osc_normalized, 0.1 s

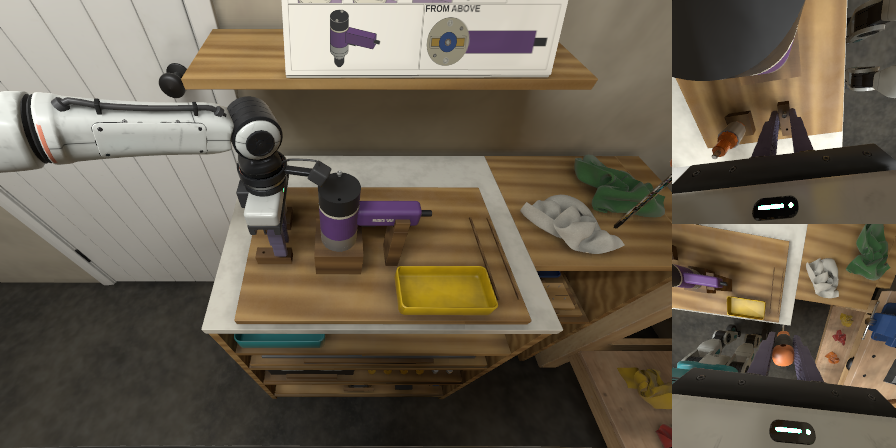R 403 -373 391, 0 0 -100, 0 -100 0, 33. L 478 106 73, 0 0 -100, -100 0 0, 20. Base. Head 0 52. Camera 145 0 562, 62 0 -79, 0 -100 0

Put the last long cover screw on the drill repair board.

[0.000, 0.000, 0.000, 0.000, 0.000, 0.000, 1.00, 0.000, 0.000, 0.037, 0.000, 0.000, 0.000, 0.69, 0.000, 0.000, 0.000, 0.000, 0.000]
